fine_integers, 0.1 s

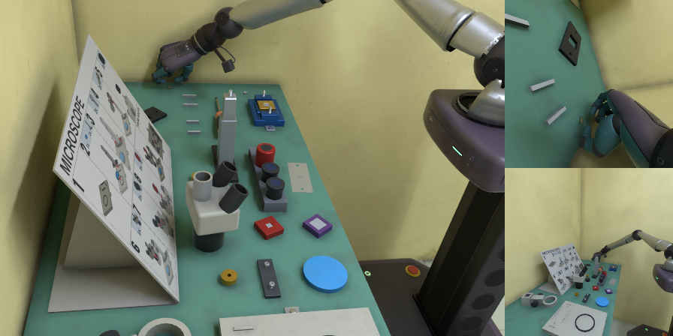R 694 -423 13, 21 -42 -88, 93 35 5, 11, tips 17 28 107, 17 65 108, 6 43 75, -10 40 67, -22 39 60. Base. Camera 727 803 637, -19 -79 -59, -98 16 10
69437,-42301,1319,15473,22066,-3212,1112,1701,2831,10665,1738,6546,10794,610,4338,7464,-991,4031,6653,-2172,3870,5984,0,0,0

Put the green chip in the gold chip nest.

69613,-42344,225,15223,22168,-3308,1161,1703,2822,10666,1728,6528,10790,606,4342,7478,-995,4046,6657,-2150,3862,5978,-15,-5,0
